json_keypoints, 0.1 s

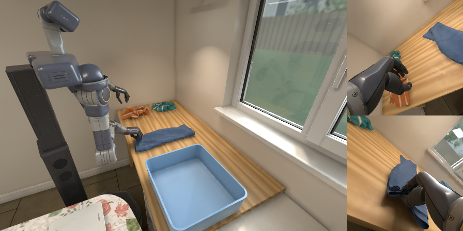R 365 -4 839, 32 -10 -94, 90 -28 34, 0, tips 14 38 124, 22 51 126, 5 51 126, -13 47 122, -28 49 109. L 409 257 1042, 8 -2 -100, -96 26 -9, 26, tips 15 -27 125, 21 -67 125, 4 -67 125, -13 -67 122, -28 -70 109. Base. Camera -101 -907 1542, 60 66 -46, 74 -67 0
{"right": {"points": [326.4, 8.3, 952.1, 356.1, -1.1, 835.7, 374.1, -6.8, 842.5], "thumb": [13.9, 37.6, 124.4], "index": [21.8, 51.4, 126.0], "middle": [4.6, 51.0, 126.1], "ring": [-12.6, 47.1, 121.9], "little": [-27.9, 49.4, 109.0]}, "left": {"points": [399.0, 260.3, 1161.7, 387.1, 263.3, 1040.2, 430.8, 251.3, 1044.1], "thumb": [15.2, -26.7, 124.6], "index": [20.9, -67.0, 125.1], "middle": [4.2, -67.4, 125.2], "ring": [-12.9, -67.3, 121.8], "little": [-28.0, -69.7, 109.0]}, "base": [0.0, 0.0, 0.000]}

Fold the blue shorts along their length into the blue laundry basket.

{"right": {"points": [327.0, 9.6, 951.6, 356.6, 0.2, 835.3, 374.5, -5.5, 842.0], "thumb": [18.5, 68.1, 110.0], "index": [18.7, 31.5, 116.6], "middle": [4.9, 41.6, 121.1], "ring": [-12.6, 47.0, 121.8], "little": [-27.8, 49.3, 109.0]}, "left": {"points": [398.9, 260.3, 1161.8, 387.1, 263.2, 1040.3, 430.5, 251.4, 1044.2], "thumb": [15.3, -26.6, 124.6], "index": [21.2, -66.3, 125.1], "middle": [4.3, -67.5, 125.2], "ring": [-12.9, -67.4, 121.7], "little": [-28.0, -69.8, 109.0]}}
